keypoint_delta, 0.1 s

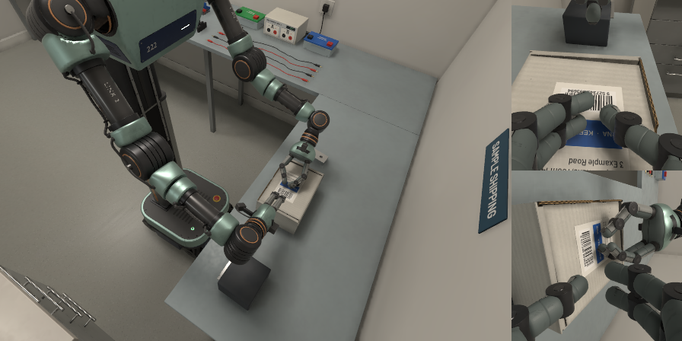R 118 722 403, 44 49 75, 27 -87 42, 14, tips 0 -16 145, 12 15 147, -12 15 146. L 170 766 516, -42 50 -76, -87 0 49, 7, tips 0 11 145, 12 -10 147, -12 -16 149. Base. Camera 882, 6 81 59, 100 -7 0

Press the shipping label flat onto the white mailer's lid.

R476491490510496497518487494t500500499i500500500m500499500 L499503500505501497497501502t500500500i500500500m500506498 B500500500
